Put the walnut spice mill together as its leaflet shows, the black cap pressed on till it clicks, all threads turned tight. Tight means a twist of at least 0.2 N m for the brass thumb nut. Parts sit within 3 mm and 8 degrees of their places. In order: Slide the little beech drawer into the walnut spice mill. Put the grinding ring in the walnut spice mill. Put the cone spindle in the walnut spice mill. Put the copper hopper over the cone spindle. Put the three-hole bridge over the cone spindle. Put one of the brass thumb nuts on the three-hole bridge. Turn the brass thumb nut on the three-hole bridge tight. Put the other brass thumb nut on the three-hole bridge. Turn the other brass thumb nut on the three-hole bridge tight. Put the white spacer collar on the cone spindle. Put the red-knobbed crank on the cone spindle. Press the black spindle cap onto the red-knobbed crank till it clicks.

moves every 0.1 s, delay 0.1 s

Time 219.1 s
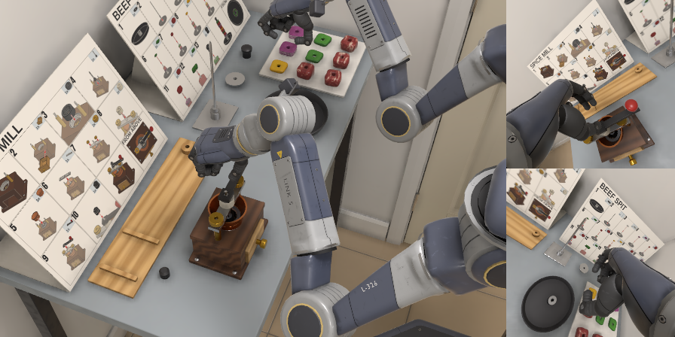C550 R517728527500600500408500538022t516521606i517573608m506544574r490540566l479539559e573730475 L483730439496600503592505462030t515476625i524431625m506431625r490460566l479461560e525724364

L468521471499506499500
L471527474499505499500
L473531477499505500500
L475534479499505500500
L478536481499504500500
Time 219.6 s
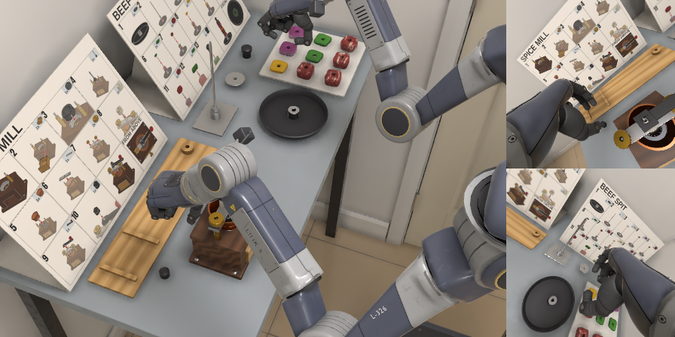C550 R517728527500600500408500538022t516521606i517573608m506544574r490540566l479539559e573730475 L465743424499600501587501451030t515476625i524430625m506431625r490460566l479461560e529727353

L483535485499502500500
L490534489500502500500
L495527494e506504497
L499519498
L501509500
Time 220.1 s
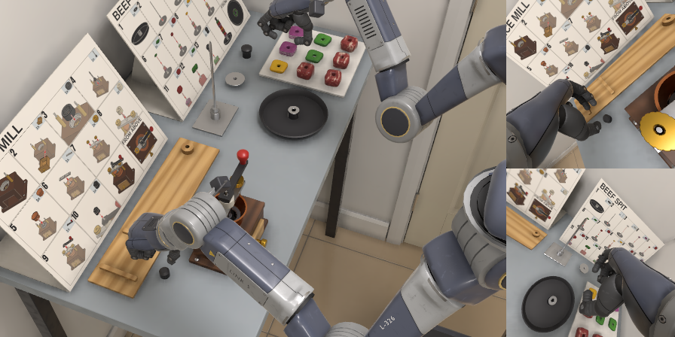C550 R517728527500600500408500538022t516521606i517573608m506544574r490540566l479539559e573731475 L457762417500600500585500447030t515476625i524430625m506431625r490460566l479461560e533730350

L501502500
hold
hold
L502508499
L502516499
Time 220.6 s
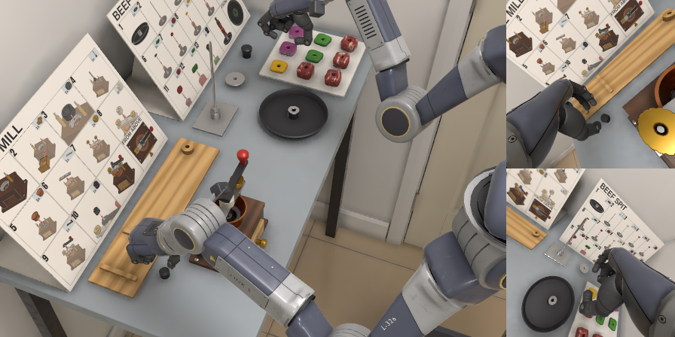C550 R517728527500600500408500538022t516521606i517573608m506544574r490540566l479539559e573730475 L456765417500600500585500447030t515476625i524430625m506431625r490460566l479461560e534731350

L502519499
L501518500
L501517500
L502515500
L502509500
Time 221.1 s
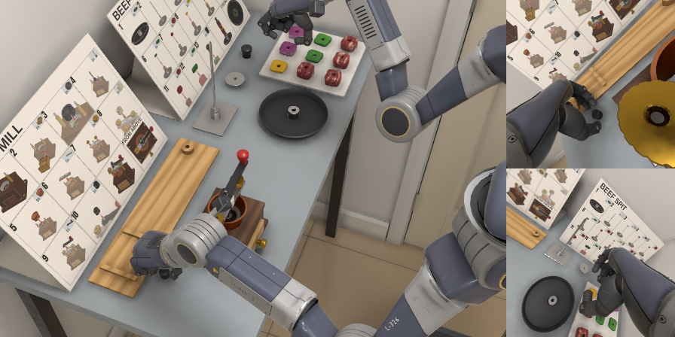C550 R517728527500600500408500538022t516521606i517573608m506544574r490540566l479539559e573730475 L457776417500600500585500447030t515476625i524430625m506431625r490460566l479461560e537733351

hold
hold
Lt500494500i500504500m500503500
Lt500488500i500512500m500511500
Lt500494500m500511500
Lt500494500i500506500m500505500
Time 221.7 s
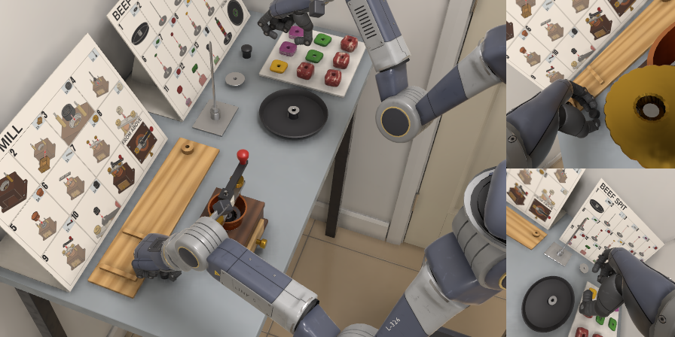C550 R517728527500600500408500538022t516521606i517573608m506544574r490540566l479539559e573730475 L457777417500600500585500447016t515468625i524438626m506437625r490460566l479461560e538733351

Lt501495498i499502499m500500499
Lt502487496i499503498m500502498r500500498l500499498
Lt502483494i498507497m500506497r500500497l500500497
Lt502483494i498510497m500508497l501500497
Lr500500497l501500497
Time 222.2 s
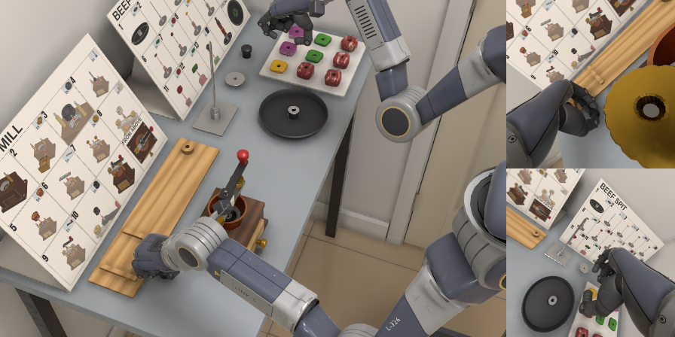C550 R517728527500600500408500538022t516521606i517573608m506544574r490540566l479539559e573730475 L457777417500600500585500447012t515466624i524439625m506438625r490460564l479461557e538733351

Lr500500497
Lr500500497l500500498
Lr500500497l500500498
hold
L501498500t501484495r500499497l500499498
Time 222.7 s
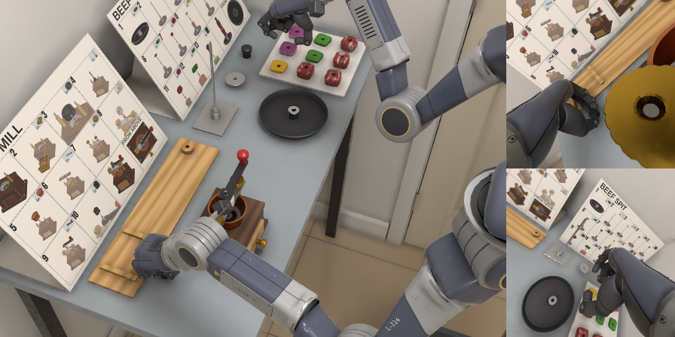C550 R517728527500600500408500538022t516521606i517573608m506544574r490540566l479539559e573730475 L457777417500600500585500447012t515466624i524439626m507439625r491460560l479461554e538733351

L501490500
L501481500
L501472499r499499499l500499499
L502464500e487490496
L506458503
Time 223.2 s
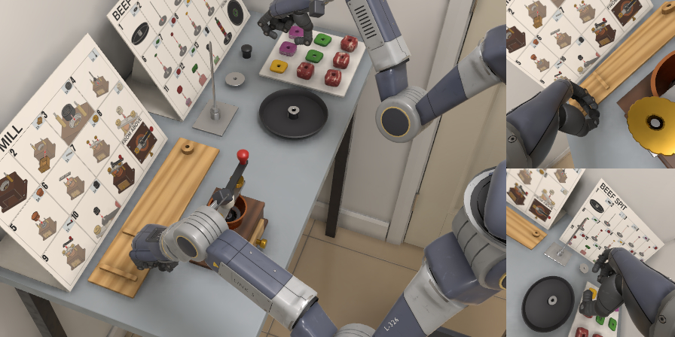C550 R517728527500600500408500538022t516521606i517573608m506544574r490540566l479539559e573730475 L457767417500600500585500447012t514466624i524440626m507439625r490459557l479459552e536732351

L511455506r500499499l500499499
L519456512
L526459516
L531464518499500500500
L533467519
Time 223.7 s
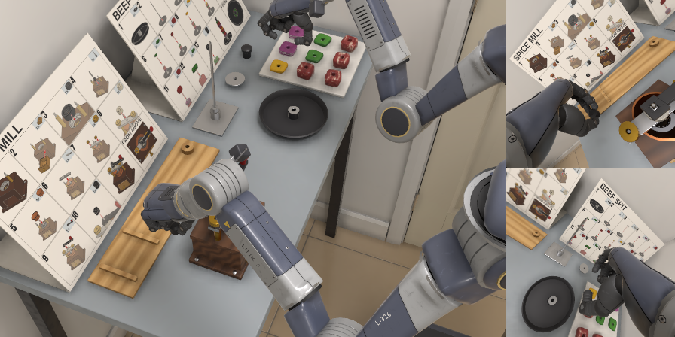C550 R517728527500600500408500538022t516521606i517573608m506544574r490540566l479539559e573730475 L466744423499600500585501447012t514466624i524440626m507439625r490458556l478458551e530728351

L535471522e487491511
L535475522
L532482519
L526489516
L517502510
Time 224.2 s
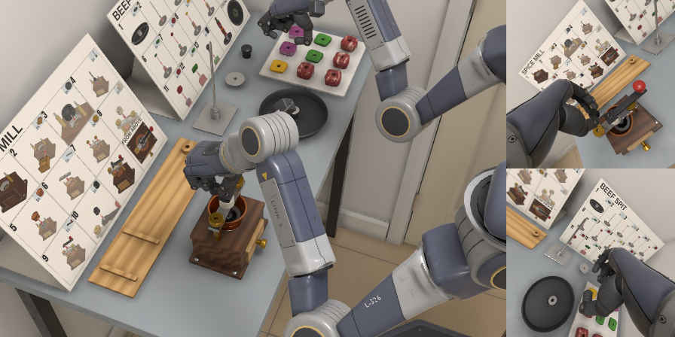C550 R517728527500600500408500538022t516521606i517573608m506544574r490540566l479539559e573731475 L484731434499600500585500447012t514466624i524440626m507439625r490458556l478458551e525725358

L508511504
L503510500
L501503499
hold
hold
L501500500
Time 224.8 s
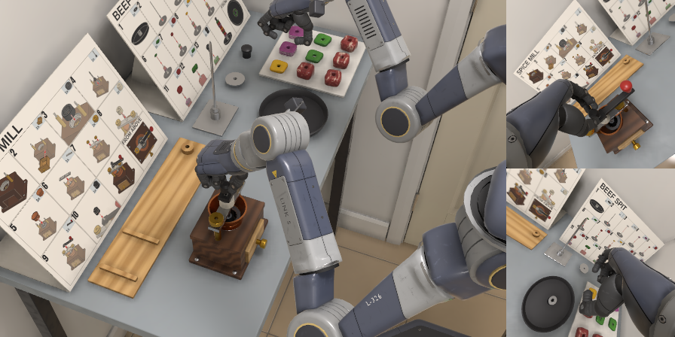C550 R517728527500600500408500538022t516521606i517573608m506544574r490540566l479539559e573731475 L487734436500600500585500447012t514466624i524440626m507439625r490458556l478458551e527726359

L501502500t503484495m499508497r500499500
L501504499
L500504499
L501504499
L501504500
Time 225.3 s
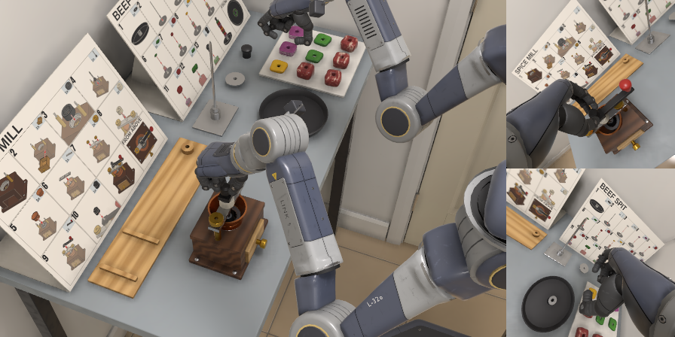C550 R517728527500600500408500538022t516521606i517573608m506544574r490540566l479539559e573731475 L487736436500600499585500447012t515466624i524440626m506439625r490457556l478458551e528727359

L501504500
hold
hold
L501501500t502480493i498511496m500508496
L501501501t503473488i498515494m500512494
L501503500t504471488
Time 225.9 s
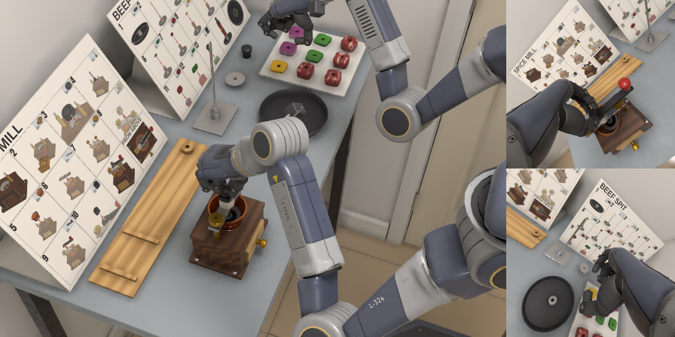C550 R517728527500600500408500538022t516521606i517573608m506544574r490540566l479539559e573731475 L487737436500600500585500447012t515466624i524440626m506439625r490457556l478458551e529728359

L501505500t504470487i497516494m499514494
L502506500
L501508500i496515494
hold
L500508499t505471488i496513495
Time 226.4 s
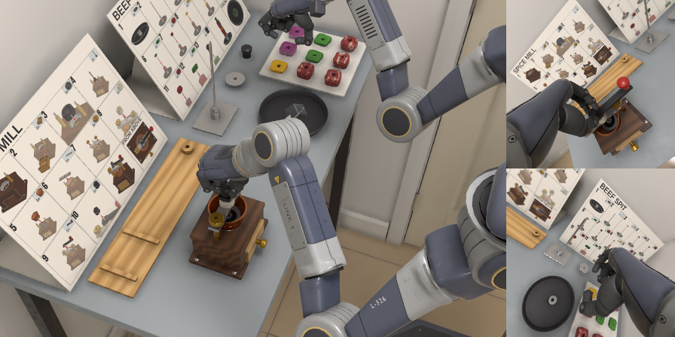C550 R517728527500600500408500538022t516521606i517573608m506544574r490540566l479539559e573731475 L488738436499600500585501447010t514466624i525442625m505440624r490457556l478458551e529728359

hold
Lt504471488m500512495
hold
L500507499t504474489i498513495m501511495
L500503499t504477491i498511496m501510496
L500499498t503479493i498510497m500509497
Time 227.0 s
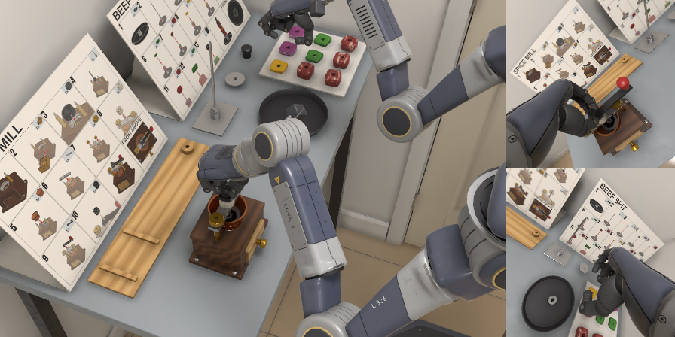C550 R517728527500600500408500538022t516521606i517573608m506544574r490540566l479539559e573731475 L488738436499600500585501447010t514466624i524441625m506440624r490457556l478458551e529728359

L500498499t503481493i498509497m500508497
Lt502483494
Lt502484494i498508497m500506497
Lt502485495
Li498507498m500506498
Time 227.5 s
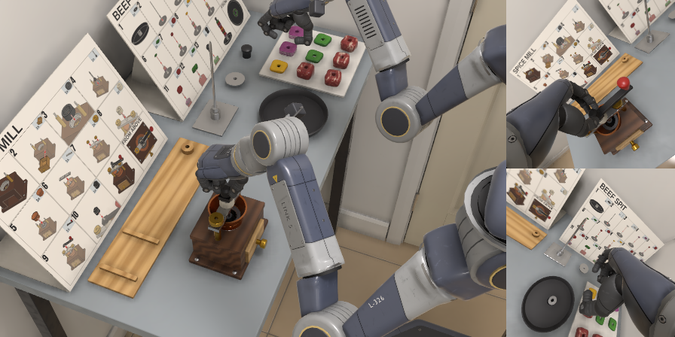C550 R517728527500600500408500538022t516521606i517573608m506544574r490540566l479539559e573731475 L487737436500600500585500447012t514466624i524440626m506439625r490457556l478458551e529728359

Lt502483494i498508497m500507497
L500499499t502482494i498509497
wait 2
L500499499
L500499498501501500500
hold
L501499499500501500500t502486496i499507498m500506498
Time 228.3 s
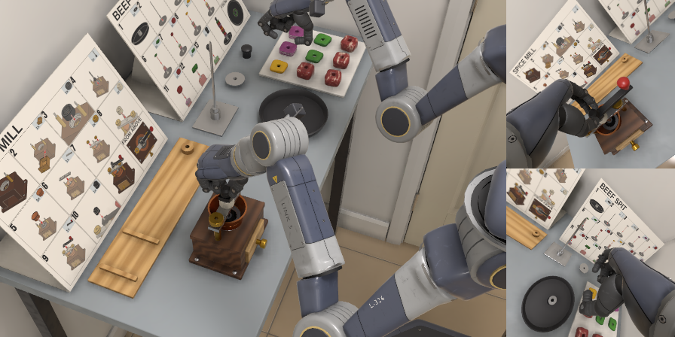C550 R517728527500600500408500538022t516521606i517573608m506544574r490540566l479539559e573731475 L487737436500600500584500446012t514466624i524440626m506439625r490457556l478458551e529728359

L501499499t500495499i500502499m500502499
Lt500501500i500499500m500499500
Lt500502500i499498500m500498500
Lt500503500i499497500m500497500
Lt500504500i500496500m500496500
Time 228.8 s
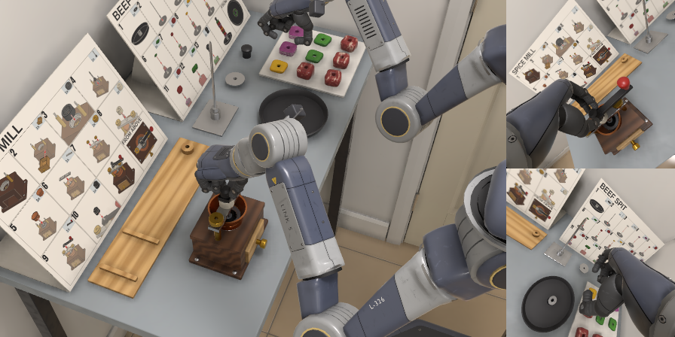C550 R517728527500600500408500538022t516521606i517573608m506544574r490540566l479539559e573731475 L487737436500600500584500446015t514468625i524438626m506438625r490457556l478458551e529728358

Lt500505500i500494500m500495500r500501502l500502504
Lr500502506l500501503
Lt501502500i500498500r500501504l501502506
Ll500500503
Lr500500502l500500503
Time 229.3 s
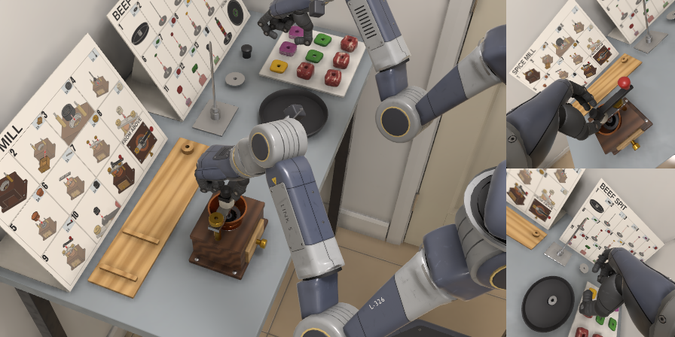C550 R517728527500600500408500538022t516521606i517573608m506544574r490540566l479539559e573731475 L487737436500600500584500446027t514474625i524432626m506432625r490459561l478460555e529728358

Ll500500502
Lr500500502
Lr500500502
Lr500500502l501500501
L501498499e497497498
L501491499r500500502
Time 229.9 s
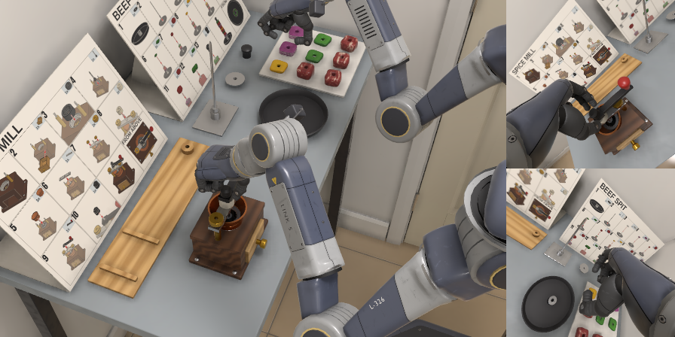C550 R517728527500600500408500538022t516521606i517573608m506544574r490540566l479539559e573731475 L487737436500600500584500446027t515474625i524432626m506432625r490459564l479460559e529728358

L501484498r500501501l500501501
L504478493r500501501
L506473485
L509474473
L512477464
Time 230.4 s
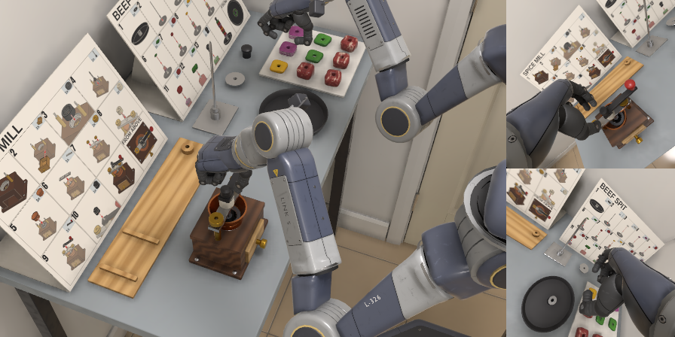C550 R517728527500600500408500538022t516521606i517573608m506544574r490540566l479539559e573731475 L489726431500600500584500446027t515474625i524432626m506432625r490460566l479461560e525725358

L514480459e504500480
L515482458e506500478
L514483460e505497477
L513485464e502492473
L510489472e500489472
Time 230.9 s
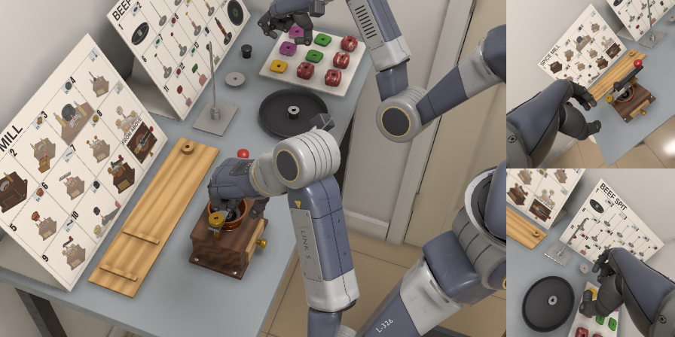C550 R517728527500600500408500538022t516521606i517573608m506544574r490540566l479539559e574730475 L496716409499600501584501446027t515474625i524432626m506432625r490460566l479461560e528724347

L507492480e499489477
L504495490e499493488
Le499497497
hold
hold
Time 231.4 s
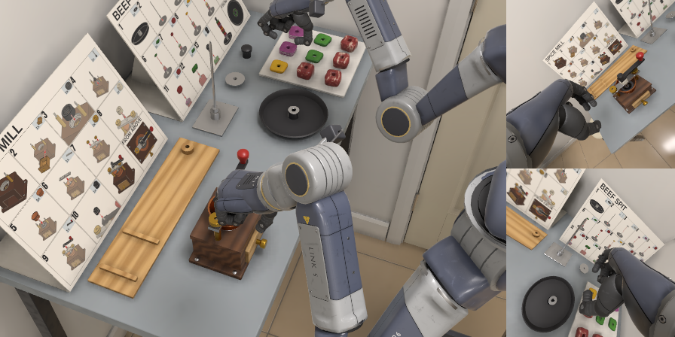C550 R517728527500600500408500538022t516521606i517573608m506544574r490540566l479539559e573730475 L498713402500600500584500446027t515474625i524432626m506432625r490460566l479461560e528720337

hold
hold
hold
hold
hold
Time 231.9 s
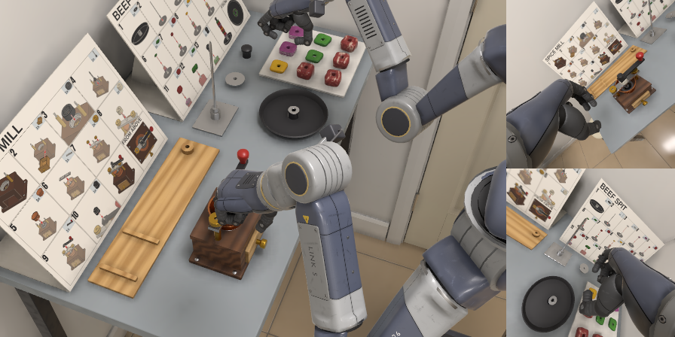C550 R517728527500600500408500538022t516521606i517573608m506544574r490540566l479539559e574730475 L498713402500600500584500446027t515474625i524432626m506432625r490460566l479461560e528720337

hold
hold
hold
hold
hold
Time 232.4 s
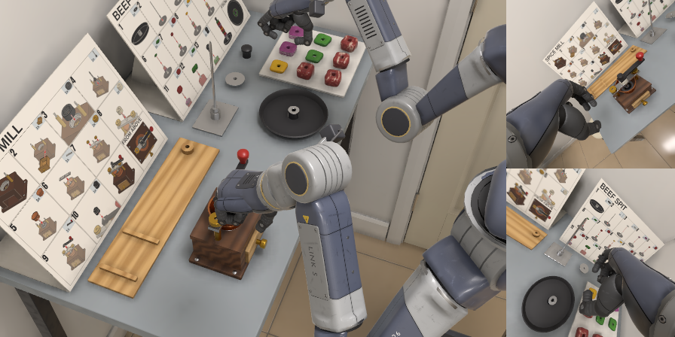C550 R517728527500600500408500538022t516521606i517573608m506544574r490540566l479539559e574730475 L498713402500600500584500446027t515474625i524432626m506432625r490460566l479461560e528720337

done
